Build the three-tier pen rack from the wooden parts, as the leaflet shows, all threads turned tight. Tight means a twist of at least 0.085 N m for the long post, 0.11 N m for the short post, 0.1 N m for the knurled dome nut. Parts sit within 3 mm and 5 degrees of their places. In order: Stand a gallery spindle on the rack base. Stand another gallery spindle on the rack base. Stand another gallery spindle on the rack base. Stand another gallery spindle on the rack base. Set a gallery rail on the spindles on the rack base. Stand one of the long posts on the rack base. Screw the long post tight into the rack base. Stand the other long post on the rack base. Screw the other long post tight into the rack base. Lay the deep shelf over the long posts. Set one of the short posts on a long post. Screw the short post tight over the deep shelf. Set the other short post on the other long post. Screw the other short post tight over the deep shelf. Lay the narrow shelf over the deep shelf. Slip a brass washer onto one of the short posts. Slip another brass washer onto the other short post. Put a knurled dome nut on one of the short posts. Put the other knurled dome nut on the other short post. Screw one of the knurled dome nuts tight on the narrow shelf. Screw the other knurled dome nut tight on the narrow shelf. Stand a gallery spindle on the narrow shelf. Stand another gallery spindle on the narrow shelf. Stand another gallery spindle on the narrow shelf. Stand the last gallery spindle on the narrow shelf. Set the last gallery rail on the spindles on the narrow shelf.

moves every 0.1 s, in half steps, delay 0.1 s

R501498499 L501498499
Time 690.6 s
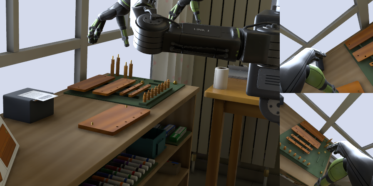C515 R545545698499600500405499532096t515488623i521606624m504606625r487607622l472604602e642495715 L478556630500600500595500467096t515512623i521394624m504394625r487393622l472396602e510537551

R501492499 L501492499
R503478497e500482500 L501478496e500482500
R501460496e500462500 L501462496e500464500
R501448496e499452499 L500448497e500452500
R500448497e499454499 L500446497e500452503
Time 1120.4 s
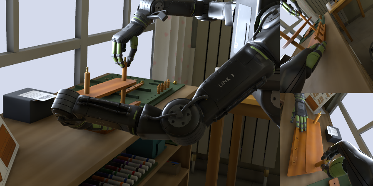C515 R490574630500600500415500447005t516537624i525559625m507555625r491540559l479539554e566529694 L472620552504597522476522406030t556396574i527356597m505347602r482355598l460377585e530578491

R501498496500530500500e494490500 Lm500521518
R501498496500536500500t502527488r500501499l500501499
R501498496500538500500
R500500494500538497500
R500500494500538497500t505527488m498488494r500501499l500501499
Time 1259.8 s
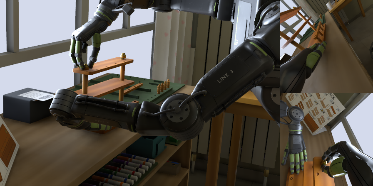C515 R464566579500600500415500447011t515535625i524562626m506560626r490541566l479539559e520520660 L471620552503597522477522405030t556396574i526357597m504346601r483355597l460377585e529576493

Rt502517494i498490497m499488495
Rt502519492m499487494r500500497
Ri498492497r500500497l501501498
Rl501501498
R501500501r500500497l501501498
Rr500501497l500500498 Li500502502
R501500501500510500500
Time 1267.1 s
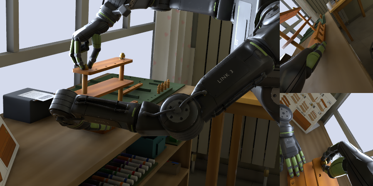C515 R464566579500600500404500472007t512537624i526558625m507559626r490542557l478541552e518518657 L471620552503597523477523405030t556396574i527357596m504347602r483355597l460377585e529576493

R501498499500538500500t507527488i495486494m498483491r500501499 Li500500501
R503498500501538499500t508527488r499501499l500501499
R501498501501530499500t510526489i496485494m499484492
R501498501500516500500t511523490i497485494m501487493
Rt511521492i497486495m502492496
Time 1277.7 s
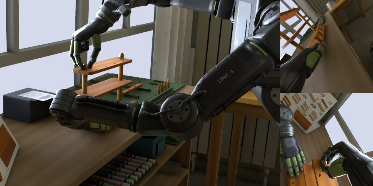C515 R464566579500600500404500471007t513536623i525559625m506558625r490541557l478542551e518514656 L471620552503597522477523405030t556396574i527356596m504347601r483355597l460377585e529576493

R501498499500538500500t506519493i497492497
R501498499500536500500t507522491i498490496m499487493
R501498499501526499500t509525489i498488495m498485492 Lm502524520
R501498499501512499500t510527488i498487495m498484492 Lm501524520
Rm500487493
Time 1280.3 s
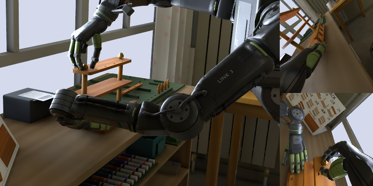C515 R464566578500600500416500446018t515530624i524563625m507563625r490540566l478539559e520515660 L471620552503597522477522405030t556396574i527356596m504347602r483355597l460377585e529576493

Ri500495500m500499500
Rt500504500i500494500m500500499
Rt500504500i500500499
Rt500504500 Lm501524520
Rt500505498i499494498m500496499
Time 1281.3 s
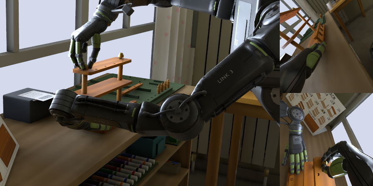C515 R464566578500600500416500446008t515536624i524558626m506560625r490540563l479539556e520515660 L471620552503597522477523405030t556396574i527357597m504346602r483355597l460377585e529576493

Rt502522491i497486494m500490495l500500498
Rt502524490i497485494m500488495r500500497l500500498
Rt502526488i496484493m499488494l500501498 Lm501524521
R501498501500504500500r500501497l500501498
R501498501500518500500l500501498
R501498501500530500500l500501498 Li499500501m501523520
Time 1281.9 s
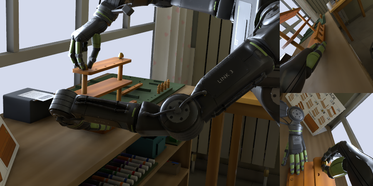C515 R464566578500600500413500450008t514536623i523558626m505560625r491541558l479540553e520515659 L471620552503597522477523405030t556396574i527357597m504346602r483355597l460377585e529576493

R501498501500536500500r499501498
R501498501500538500500
R500498503501538501500e490486479 Li500501501m502523519
R500498503503538500500t508525489i498485494m500486493r500502499l500501499
R500498503501538499500
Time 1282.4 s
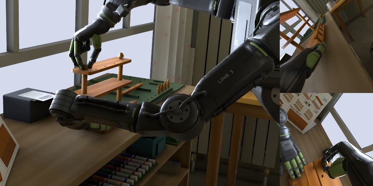C515 R464566578500600500402500482007t510537623i523556625m506562625r490542556l478541551e517513654 L471620552503597523477523405030t556396574i526356597m504346602r483355597l460377585e529576493

R500496503500536500500 Li501500499m502524519
R500496503500522500500 Lm502525520
Rt511525489i498488495m499485493 Li500501500
hold
Rt513525489 Li500500501
R500496503500504500500
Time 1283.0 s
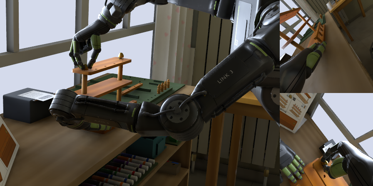C515 R464566578500600499400500498006t510537623i525555625m507562625r490543556l478542551e516513651 L471620552503597522477523405030t556396574i527357596m504347602r483355597l460377585e529576493

R501496501500518500500
R501496501500530500500
R500496503503536500500t513525489i496488495m498484493
R500496503503536500500
R501496504500522500500t515525488m499484492e494490480
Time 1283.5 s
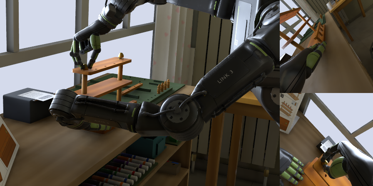C515 R464566578500600500402500520005t510538623i525554625m506561625r490543556l478542551e513512645 L471620552503597523477523405030t556396574i527356597m504347602r483355597l460377585e529576493

hold
R501498504500502500500t516525488 Li500501500
Rt516525489i495487494
Li500500499
R501498501500504500500
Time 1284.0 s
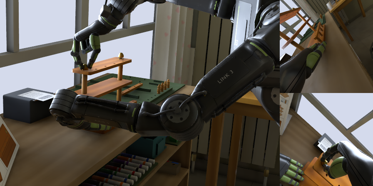C515 R464566578500600500403500526005t510538623i526555625m507562625r490543556l478542551e513511645 L471620552503597522477523405030t556396574i527357597m504347602r483355597l460377585e529576493

R501498501500518500500t517525488i495486494
R500498503500530500500 Li500500501
R501496504501538499500t518526488m498483491 Lm502524520
R503498506501536499500t503521491i496488495m498480491
R509498503500520500500t492513494i497488495m499491496
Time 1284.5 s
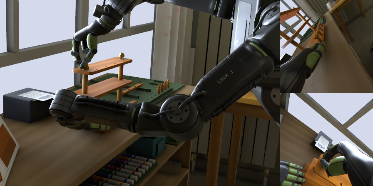C515 R463566578500600500412500547000t528549619i523553624m506554622r490543556l478542551e511511639 L471620552504597523477523405030t556396574i527356596m505346601r483355597l460377585e529576493

Rt491513494m499494498 Li500500499
R508502497500500497500t491514493 Lm500525521r499501501
Li500501500
R506502500 Li500500501
Rt493513494i497486494 Lm500526521
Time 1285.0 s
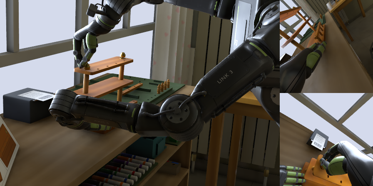C515 R463566578499600500415499552000t527549619i524555625m506553622r490543556l478542551e511511638 L471620552503597523477523405030t556396574i527357596m505346601r482355597l460377585e529576493

Rt492506498i498491496m500498499r500499502l500499501
Rt490493503i499500499m500504502r500499504l501499504
Rt488485505i500505500m501507503r500498509l501497508 Li500499499
Rt488484505m501508503r500499505l500498505
Rt490483505l500499502 Li500499498r500501501
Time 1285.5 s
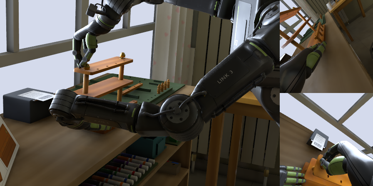C515 R463566578499600500415499552000t526547620i523559626m506557624r490541562l479540556e511511637 L471620552503597523476523406030t556396574i527356596m505346601r482355597l460377585e529576493

R510502501t488483505m500502501r500500502l500500502 Lm500526521
R509498503t486481505
R509490503t484481504 Li500499498
R509484503t483481503r500500502 Li500499499
R509478503t481484502r500499501
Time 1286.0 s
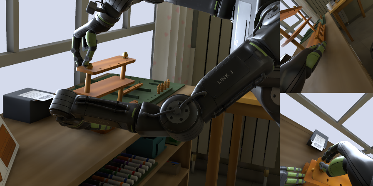C515 R463564577499600500415500553011t523535624i524560626m507561626r490541565l478539559e511510637 L471620552503597523476524406030t556396574i527357598m505346601r483354596l460377585e529576493

R506476506t480489500 Li500498497
R507482507t482494499 Li500497497r499502503
Rt503507499 Li500499499r500500501
Rt510510500 Li500498497r500500499
R499500499t510509500 Li500501500
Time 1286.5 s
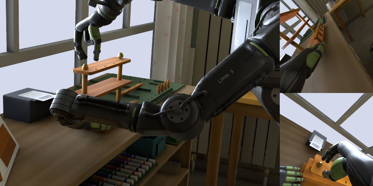C515 R464560578500600500415500552017t509528625i524560626m506561626r490540566l478539559e512509638 L471620552503597523476523405031t556396574i527355595m504347602r482355598l460377585e529576493

Li500500499
Li500499498
Ri500501500 Li501500500r500499498
Rt501494500i500507500m500507500 Li500499499r500498497
Li500499498
R500498500500474500500e507494521 Li500499498r500498496
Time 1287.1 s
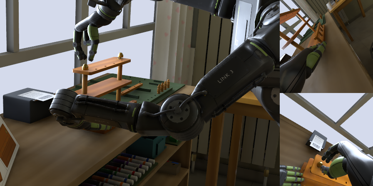C515 R464560578500600500414500552018t515530625i524563626m507564626r490540566l478539559e512509638 L471620552503597523476523406029t556396574i527357597m504347602r482356599l460377585e529576493

R500498500500434500500 Li500499498m501525520r500498496
R500498503499408499500i500501500 Lr500498496
R501500504499400499500e530516580 Lm501524520r500498496
R500500503497400500500 Li501499497r500498495
R501498501497402500500 Lr500497494
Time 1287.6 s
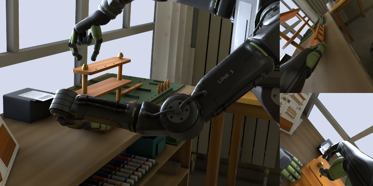C515 R464560578501600501401501486026t515527625i524567626m507568626r490540566l478539559e518511655 L471620552503597523476523405029t556396574i527357598m504347602r482356599l460377585e529576493

R500498500499426501500 Li501497494
R500496500499464501500 Li500500499m501525520r500500501
R501498499497490500500 Li499501502r500501502
R500498500 Lr500502504
hold
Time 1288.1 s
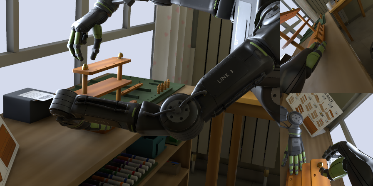C515 R464560578500600500416500446026t515527625i524567626m507568626r490540566l478539559e520514660 L471620552503597523477523405030t556396574i527356595m504347602r483354596l460377585e529576493

hold
hold
Lm501524519
R500500500
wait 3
R503514500
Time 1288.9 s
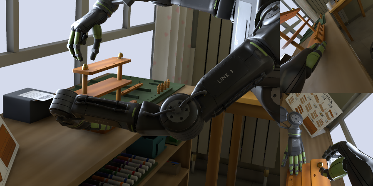C515 R464560578500600499416500446026t515527625i524567626m507568626r490540566l478539559e520514660 L471620552503597522477523405030t556396574i526357597m504347602r482355598l460377585e529576493

R503528500500498500500
R503530500e499506499
R503522500501498501500e499506499
R501512499e499504499
hold
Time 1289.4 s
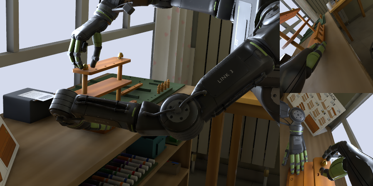C515 R464566578500600500417500445026t515527625i524567626m507568626r490540566l478539559e520517660 L471620552503597522477523405030t556396574i526357597m504347602r482355598l460377585e529576493

hold
Rt500506500i500494500m500494500
hold
Rt500506500i500494500m500494500 Lm500523520
Rt500506500i500494500m500494500
Rt500505500i500494500m500499500
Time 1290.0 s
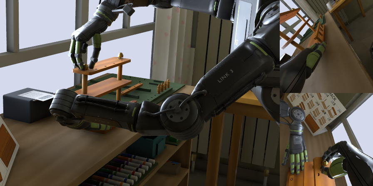C515 R464566578500600500417500445014t515532625i524561626m507562626r490540566l478539559e520517660 L471620552503597522477523405030t556396574i526357597m504346602r482355598l460377585e529576493

Rt500506499i500494499m500500499
Rt500507498i499496499m499495498 Lm501523519
Rt501517494i498492497m499489496r500501498l501500498 Li500501501
Rt502522491i497490495m499486494r500500497
Rl501500497 Li501501501m501524519
Ri498489496m500487494r500500497 Li501501502
Rr500500497l500500498
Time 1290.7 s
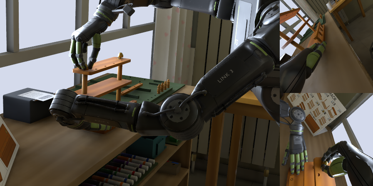C515 R464566578500600500417500445008t515536624i523558625m506561626r490540563l479539556e520517660 L471620552503597522477523405030t556396574i527357597m504347602r482355597l460377585e529576493

Rr500500497l500500498 Li500500501
R501498501500502500500
R501498501500516500500r500500497l500501498 Li500500499m501523520
R501498501500530500500
R500498500500536500500t502524491i497489496m498485494l500501498
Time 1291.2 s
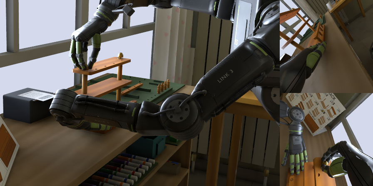C515 R464566578500600500413500451008t515536624i524557625m507561626r491540559l479540553e520516659 L471620552503597522477523405030t556396574i527357597m504346602r482355597l460377585e529576493

R500498500500538500500t503522491i498490496m498486494r500501498l500501498 Li500501501
R500498500500538500500t504521492i498491496 Li500500499
R500498500500538500500l500501499 Lm501523519
R500498500500538500500t505522491r499501499e488488475 Li500499498
R500496500500536500500
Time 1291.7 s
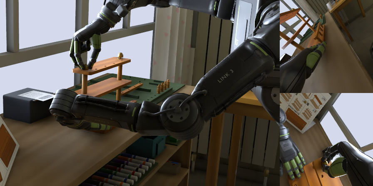C515 R464566578500600499401500484006t512536624i524556625m505560626r491541557l478541551e517515654 L471620552504597523477523405029t556396574i527357598m504347602r482355598l460377585e529576493

R500496500503522500500t508525490i497490496m500485493r499502499 Li500499498
Rt510528488i497489496m500483492 Li500499497
Rt510529487i497488495m500482491 Li500499497
Rt511529487 Li500499496m501523518
R501498501500504500500 Li500498495
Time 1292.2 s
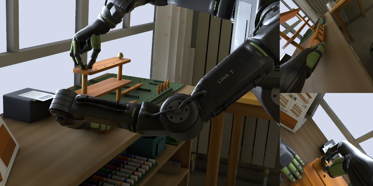C515 R464566578500600501400500497006t511536624i525555625m508561626r490543556l478542551e516514651 L471620552503597523477523405030t556396574i527356597m504347602r482355598l460377585e529576493

R501498501499516499500 Li500497494
R500496500499530499500 Li500499500
R500498500500536500500t511530486 Li500502504
R501498501501536501500 Li500502504
R501496501500522500500t515530486i496490496m496480490 Li500502502
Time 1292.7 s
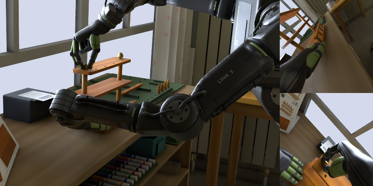C515 R464566578500600500402500518005t509537624i525553624m509561626r490543556l478542551e513513646 L471620552503597522477522405030t556396574i527356596m504346601r482355597l460377585e529576493

Lm501524520
R501496504500502500500 Lr500500499
R500496503t517529487i497489495m503483492 Lr500501500
Ri496487494m504486492 Li500501502
R497498503500504500500
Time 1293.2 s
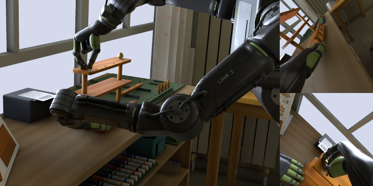C515 R464566578500600500403500525003t518539624i525555625m503559626r490543556l478542551e513513645 L471620552503597522477522405030t556396574i527356596m504346601r482355597l460377585e529576493

R499498501500516500500t503524488i495485493m502484491 Li500501501
R501498501499526499500t493514493i497487495
R506498500499520499500m501489494 Lm501524521r500501501
Lr500501502
Li499501502
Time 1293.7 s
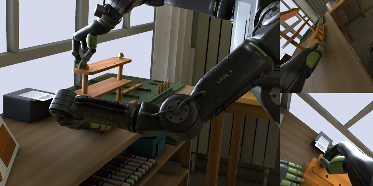C515 R463566578500600500408500539000t528551619i525555625m506554624r490543556l478542551e512514642 L471620552503597522476523405030t556396574i527357596m505346601r482356597l460377585e529576493

Rt491514493m499488494 Lm500525521
Rt493514493 Li500501501m500524520r500499500
Rt492507497i496489495m500493496r500499502l500500501 Li500500501
Rt489493503i498497498m502502500r500498507l501498505
Rt488483505i499502499m501507502r500498506 Lm500524520
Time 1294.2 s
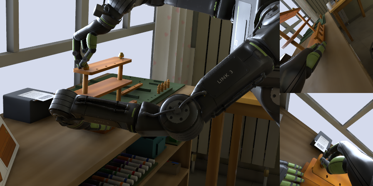C515 R463566578500600500408500539000t528551619i524557626m505552623r490542557l478542552e512513642 L471620552503597523476523405030t556396574i527356597m505346602r482355597l460377585e529576493

Rt488482506i500503500m501508502l501498506 Li500500499r500499499
Rt490482506m501507502r500500502l500499504
R507502501t489484504i500501500r500500502
R509498503t487483503m501501500r500500502l500500502e501492501 Li500501501r500499499
R503488503t489490501r500500502 Li500500501m500524519
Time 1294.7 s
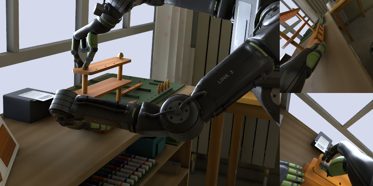C515 R464566578500600500408500539013t518533625i524560626m507563626r490540564l478539559e512513641 L471620552503597522477523405030t556396574i527356596m504346602r482354596l460377585e529576493

R500478500t497499500m500498499r500500502
R501474499t502504500 Lm501524519
R501476499m499498500
R500482500t503504499 Lm501524520
R500490500
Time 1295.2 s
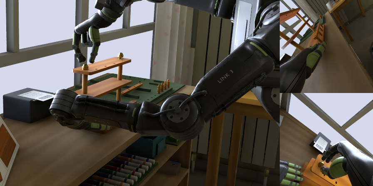C515 R464560578500600500408500538014t514532625i524560625m506561626r490540566l478539560e512510641 L471620552503597522476523405030t556396574i527356597m504347601r482353596l460377585e529576493

Li500501500
hold
hold
R507494518500472500500t500492501i500508500m500508500 L504500496
R516486538500442500500 L503480494
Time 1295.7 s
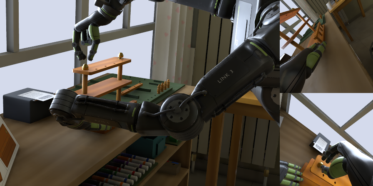C515 R464560578500600500407500536012t515533624i524560625m506560626r490540566l478539560e513510644 L471620552504597522476522405030t556396574i527357596m504347602r482353596l460377585e529576493

R523482554499424499500t500493500e552502610 L500460489
R526482556499416499500e562506608 L497446477487498499500m501521515
R527484555499414499500 L491440452489486492500
R527486555499412499500 L492436431489470480500m500497498
R526490554499414499500 L519440426490454468500m499482487
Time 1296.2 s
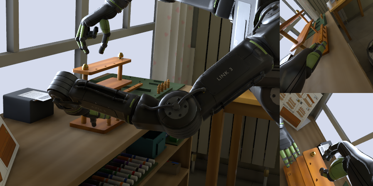C515 R470556592501600501406501465028t515526624i524568625m506568626r490540566l478539560e529513671 L470608545507599515484516403017t556396574i527357596m505373623r482353595l460377585e528572486

R526490554497416500500 L549444436491442460500m499481486
R526492554497416500500 L567448443494438455500m500486488
R525494555499416499500 L574448450501438453500m500490490
R525498555499414499500 L577448450508436452500
R526500556499412499500e499514499 L580448447514434452500e545508460
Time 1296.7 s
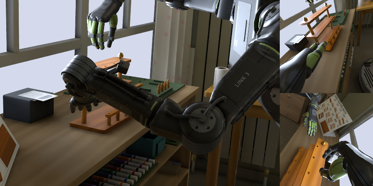C515 R476554607500600500458500409028t515526624i524568625m506568626r490540566l478539560e538520680 L485593529535591522541507409028t556396574i527357596m505349605r482353595l460377585e544576466

R526504556500412500500e489508492 L583450447519434455500e608502421
R526506556500412500500 L586452447524434459500e626488411
R527508555500412497500 L580454450527442464500e628486430
R527508555501412499500 L570460457527450470500e621492456
R523510554501416499500 L552470467521460479500
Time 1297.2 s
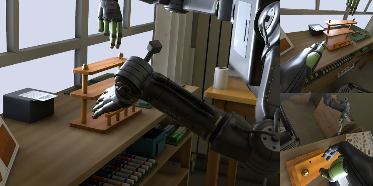C515 R482556622499600499536499407028t515526624i524568625m506568626r490540566l478539560e534522677 L507580517541568561584497446029t556396574i527357596m504347602r482353595l460377585e576575448

R520512548503426497500 L538478476515472484500
R514508531503452497500 L521488487511484491500
R507502513503480497500 L510496496
hold
hold
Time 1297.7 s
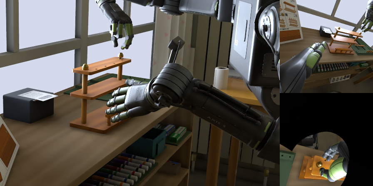C515 R486558630500600500573500432028t515526624i524568625m506568626r490540566l478539560e531523674 L514576513534557575592493463029t556396574i527357596m504347602r482353595l460377585e588574447

hold
hold
hold
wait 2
R504516501
R506532500
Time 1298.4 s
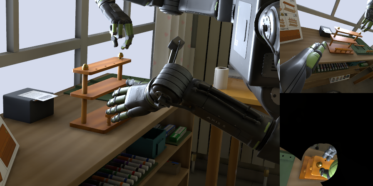C515 R486558630500600500573500432028t515526624i524568625m506568626r490540566l478539560e531523674 L514576513535557575592493462029t556396574i527357596m504347602r482353595l460377585e587574447

R506534500
R503526500
R501516501
hold
hold
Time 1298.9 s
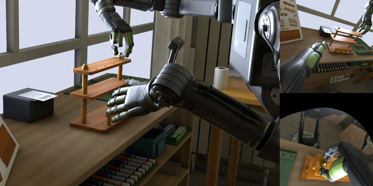C515 R486566630501600500573500432028t515526624i524568625m506568626r490540566l478539560e532526674 L514576513535557575592493462029t556396574i527357596m504347602r482353595l460377585e587574447

Rt500505500i500495500m500494500
hold
Rt500505500i500494500m500494500
Rt500504500i500494500m500494499
Rt500503500i500494500m500499499
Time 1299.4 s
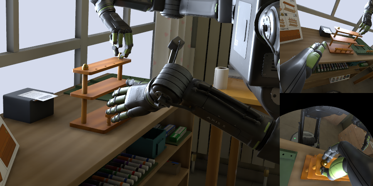C515 R486565630500600500573500432017t515530624i524563626m506563626r490540566l478539560e532526674 L514576513535557575592493462029t556396574i527357596m504347602r482353595l460377585e587574447

Rt500504500i500494500
Rt500504500i500494499
Rt500504500i500499499
Rt500501500i499497499m500499500
Rt500505498i498495498m500497499r500500499l501500499
